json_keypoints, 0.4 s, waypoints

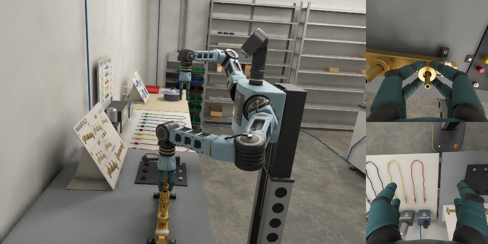R 363 -305 300, 0 0 -100, 0 100 0, 112, tips 19 -66 131, 19 66 131, -19 66 131, -19 -66 131. L 423 313 79, 0 0 -100, 14 -99 0, 11, tips 19 13 130, 19 -14 130, -19 -13 130, -19 14 130. Base. Camera 396 1271 639, -2 -95 -30, -100 0 7
{"right": {"points": [363.2, -304.7, 419.9, 362.9, -370.6, 299.9, 363.1, -238.9, 299.9], "thumb": [18.6, -65.9, 131.2], "index": [18.6, 65.7, 131.2], "middle": [-18.6, 65.7, 131.2], "ring": [-18.6, -65.7, 131.2]}, "left": {"points": [423.3, 313.4, 198.9, 425.4, 297.9, 79.0, 421.0, 328.4, 78.9], "thumb": [19.2, 13.3, 129.7], "index": [18.6, -13.7, 130.1], "middle": [-18.6, -13.5, 129.7], "ring": [-18.6, 13.9, 129.9]}, "base": [0.0, 0.0, 0.000]}

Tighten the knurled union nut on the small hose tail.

{"right": {"points": [363.2, -305.2, 419.9, 362.9, -371.0, 299.9, 363.1, -239.3, 299.9]}, "left": {"points": [423.1, 312.8, 199.2, 415.3, 306.6, 79.2, 431.1, 318.8, 79.2], "thumb": [18.7, 4.8, 125.7], "index": [18.6, 2.5, 122.7], "middle": [-18.6, 1.4, 123.2], "ring": [-18.6, -2.9, 122.6]}, "base": [-0.1, -0.1, 0.000]}
